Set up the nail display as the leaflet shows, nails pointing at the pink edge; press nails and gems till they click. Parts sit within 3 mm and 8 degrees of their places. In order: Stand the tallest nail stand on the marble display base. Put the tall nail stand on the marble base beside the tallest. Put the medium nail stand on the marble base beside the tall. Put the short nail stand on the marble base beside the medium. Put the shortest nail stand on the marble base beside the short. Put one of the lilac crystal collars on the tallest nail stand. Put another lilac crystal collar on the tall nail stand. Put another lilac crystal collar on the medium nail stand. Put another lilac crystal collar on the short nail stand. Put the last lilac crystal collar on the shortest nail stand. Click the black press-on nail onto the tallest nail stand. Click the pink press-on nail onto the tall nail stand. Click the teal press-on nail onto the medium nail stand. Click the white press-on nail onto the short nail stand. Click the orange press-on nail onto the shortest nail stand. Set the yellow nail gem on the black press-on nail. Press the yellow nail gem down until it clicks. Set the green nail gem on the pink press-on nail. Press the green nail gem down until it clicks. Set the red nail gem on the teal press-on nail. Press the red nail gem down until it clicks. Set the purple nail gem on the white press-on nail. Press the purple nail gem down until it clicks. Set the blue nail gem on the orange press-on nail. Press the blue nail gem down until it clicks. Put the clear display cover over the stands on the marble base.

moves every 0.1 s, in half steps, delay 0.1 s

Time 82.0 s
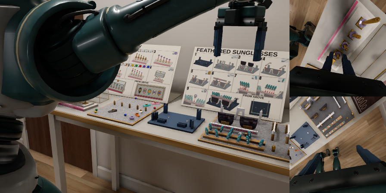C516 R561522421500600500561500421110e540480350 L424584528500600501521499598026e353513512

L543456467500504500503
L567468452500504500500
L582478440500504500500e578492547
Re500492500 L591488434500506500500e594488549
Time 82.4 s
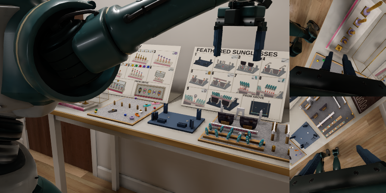C516 R561522421500600500561500421110e539480350 L435575520500600501523499597029e358513516

L589496435500506500500e603492545
L587500436498506501500e608498535
L589502435e614496529
L591506434500504500500
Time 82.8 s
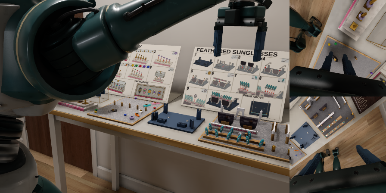C516 R561522421500600500561500421110e539479350 L455574506499600501527499596029e380511525

L591512434500506500500
L588516434499506498500
L587522436499506498500
L582530440499506498500
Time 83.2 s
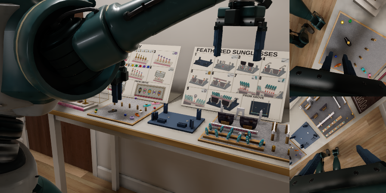C516 R561522421500600500561500421110e539479350 L474577492499600501531499595029e406512528

L568534451e589512478
L547538465e562512481
L524528482501502497500e528516489
Re503502501 L508514495e509510496
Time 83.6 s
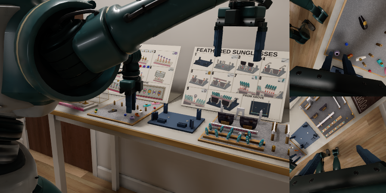C516 R561522421500600500561500421110e539479350 L487585483499600501533499594029e425515524

hold
L500502500500500500500
L500498500
L498508501
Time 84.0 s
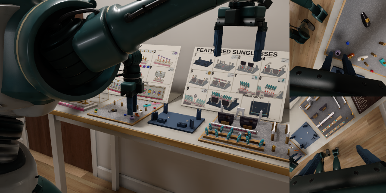C516 R561522421500600500561500421110e540479350 L488585482500600501534499594029e426517523

L498524501
L500530500
L500524500
L500514500
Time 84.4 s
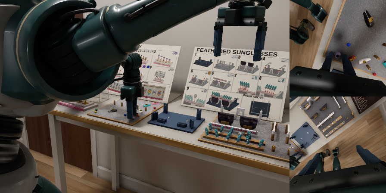C516 R561522421500600500561500421110e540479350 L487590483500600501534499594029e426519523

L500506500
hold
hold
L500500500500500500481
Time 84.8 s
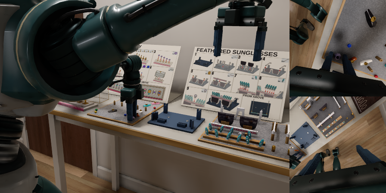C516 R561522421500600500561500421110e540479350 L487591482500600501534499594029e426520523

hold
hold
hold
L500498500
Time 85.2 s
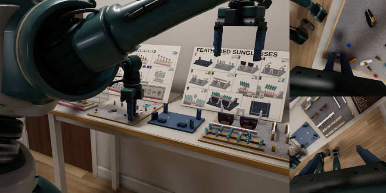C516 R561522421500600500561500421110e540479350 L487591482500600501534499594019e426520523

L495484503
L486468511
L462458527500498500500
L442456542500494500500
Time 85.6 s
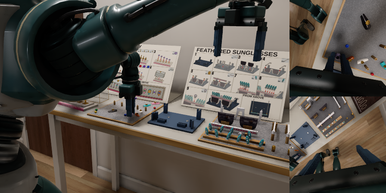C516 R561522421500600500561500421110e540479350 L485587484500600501534499594018e424518524

L428460554500494500500
L421466558498494501500
L418474560499494503500
L418478560501494502500
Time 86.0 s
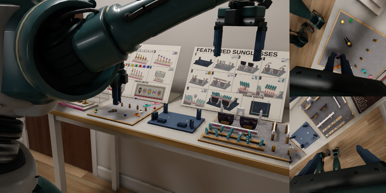C516 R561522421500600500561500421110e540479350 L470579496500600501529499596018e405514528

L416480562
L416484562500496500500
L416490562500494500500
L416496562501494502500
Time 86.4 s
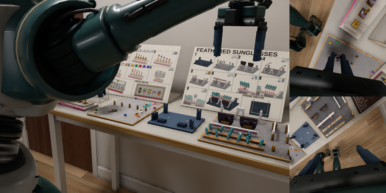C516 R561522421500600500561500421110e540479350 L451575509500600501526499597018e381512525

L419502559499494503500
L424510556501494502500
L442520542500496500500
L466526524500498500500
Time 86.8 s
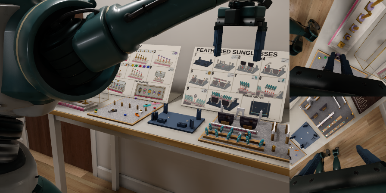C516 R561522421500600500561500421110e540479350 L435576521500600501522499598018e361513518

L486518511
hold
L500500500
hold
L500502500
L500508500500498500500
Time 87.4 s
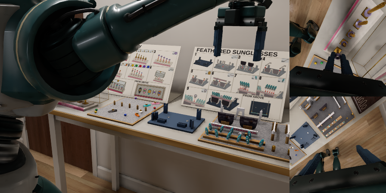C516 R561522421500600500561500421110e540479350 L432579523500600500521500598018e358513515

L500514500
L500518500500498500500
L500518500
L502524499
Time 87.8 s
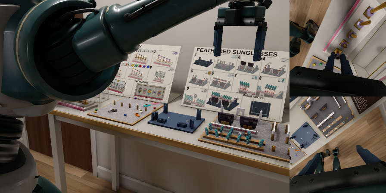C516 R561522421500600500561500421110e540479350 L432582523499600500520500598018e358513515

L502528499
L500526500
L500518500
hold
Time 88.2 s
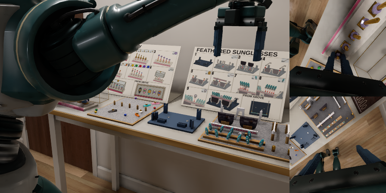C516 R561522421500600500561500421110e540479350 L432587523499600500520500598018e359514516

hold
L500502500
hold
L500502500500500500510
L500502500500500500508
hold
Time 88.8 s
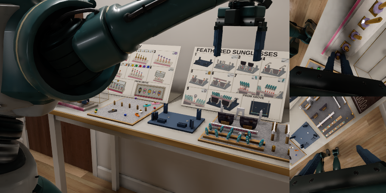C516 R561522421500600500561500421110e540479350 L432588523500600501520499598019e359514516

hold
L500496500
L500480500
L503462501500498500500
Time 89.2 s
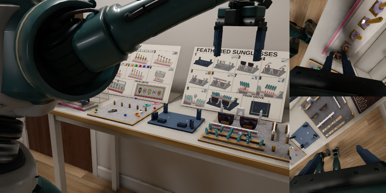C516 R561522421500600500561500421110e540479350 L432588523500600501520500598026e359514516

L511454495500492500500
L526458485500484500492
L553472471500470500500e547494529
L575486458500454500500e577494541
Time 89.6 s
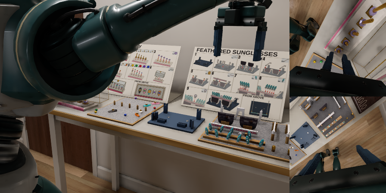C516 R561522421500600500561500421110e540479350 L434580521500600501514499599026e360513517

L588500452500446500500e596494545
L590508451500444500500
L588516452500444500500
L579526456500450500500
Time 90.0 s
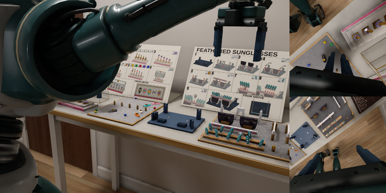C516 R561522421500600500561500421110e540479350 L452578512499600501478499597018e379512525

L559532466499462498500
L535530480499476498500
L515520490
L505508497
